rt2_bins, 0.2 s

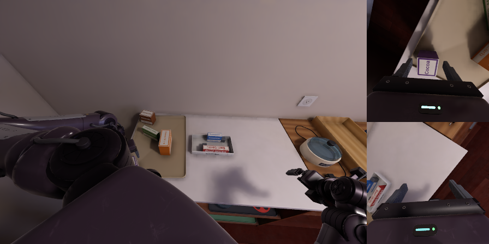R 556 -126 198, 43 12 -90, -7 -98 -17, 110. L 129 505 82, 0 0 -100, 95 -32 0, 80. Base. Head 47 47. Camera 107 61 736, 46 50 -73, 73 -68 0

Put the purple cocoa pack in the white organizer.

0 128 128 128 128 128 128 0 128 128 116 128 128 128 70 128 128 128 128 128
